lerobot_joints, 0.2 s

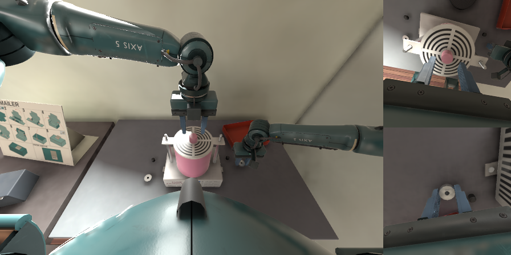R joints 78 52 -105 110 -106 70 -118, 396 -225 34, -1 0 -100, 0 100 0, 30. L joints 116 14 -104 103 -67 78 83, 379 -6 271, 0 0 -100, 0 -100 0, 46. Torso joints 427. Base. Head 0 46. Camera 110 0 556, 70 0 -72, 0 -100 0
{"right_j1.pos": 77.8, "right_j2.pos": 52.1, "right_j3.pos": -105.5, "right_j4.pos": 110.2, "right_j5.pos": -106.2, "right_j6.pos": 69.8, "right_j7.pos": -117.7, "right_grip.pos": 27, "left_j1.pos": 116.0, "left_j2.pos": 14.1, "left_j3.pos": -103.6, "left_j4.pos": 103.1, "left_j5.pos": -66.7, "left_j6.pos": 78.4, "left_j7.pos": 83.3, "left_grip.pos": 42, "t1.pos": 426.7, "forward.pos": 0.0, "left.pos": 0.0, "turn_left.pos": 0.0, "pan.pos": 0.0, "tilt.pos": 45.9}

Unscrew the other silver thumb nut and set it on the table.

{"right_j1.pos": 76.3, "right_j2.pos": 51.3, "right_j3.pos": -105.9, "right_j4.pos": 108.9, "right_j5.pos": -107.6, "right_j6.pos": 68.4, "right_j7.pos": -117.7, "right_grip.pos": 1, "left_j1.pos": 115.9, "left_j2.pos": 14.1, "left_j3.pos": -103.6, "left_j4.pos": 103.1, "left_j5.pos": -66.7, "left_j6.pos": 78.4, "left_j7.pos": 83.3, "left_grip.pos": 42, "t1.pos": 426.8, "forward.pos": -0.2, "left.pos": 0.0, "turn_left.pos": 0.0, "pan.pos": 0.0, "tilt.pos": 45.9}
